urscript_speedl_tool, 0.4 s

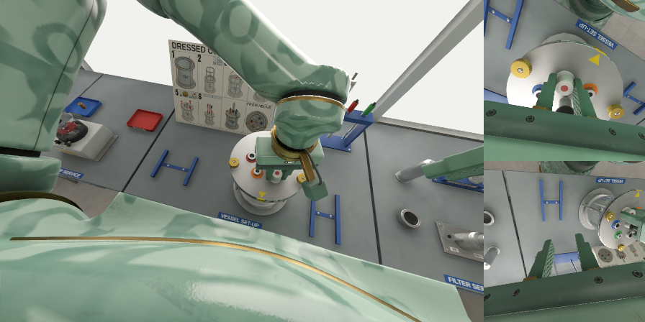R 306 220 101, -23 97 7, -97 -23 -1, 34. L 81 348 152, 0 100 -1, -100 0 -1, 25. Base. Head 15 62. Camera 1383, 0 88 48, 100 0 0

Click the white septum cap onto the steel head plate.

speedl(in_tool([0.000, 0.000, 0.000, 0.00, 0.00, 0.00]), a=5) # right
rq_move(176) # right
speedl(in_tool([0.000, 0.001, -0.012, 0.00, 0.00, 0.00]), a=5) # left
rq_move(255) # left
set_base([0.000, 0.000, 0.000])
set_head([0.00, 0.00])
